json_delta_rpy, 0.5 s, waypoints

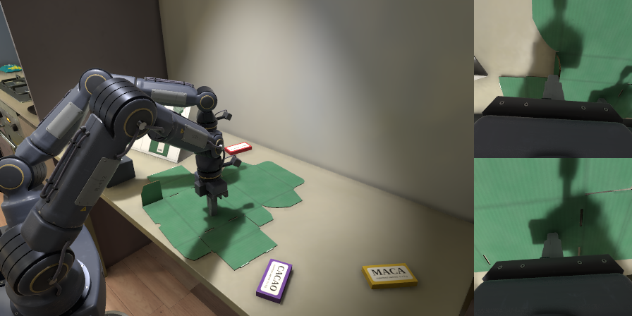R 503 -122 15, 1 0 -100, 1 -100 0, 0. L 602 56 79, 0 0 -100, 3 -100 0, 0. Base. Camera 129 -807 599, 50 73 -46, 82 -57 -2

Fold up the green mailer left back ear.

{"right": {"position": {"x": -2.6, "y": -1.5, "z": -9.6}, "rotation": {"roll": -0.1, "pitch": 0.5, "yaw": 0.0}}, "left": {"position": {"x": 1.3, "y": -51.6, "z": -25.0}, "rotation": {"roll": -0.1, "pitch": 0.0, "yaw": -0.1}}}
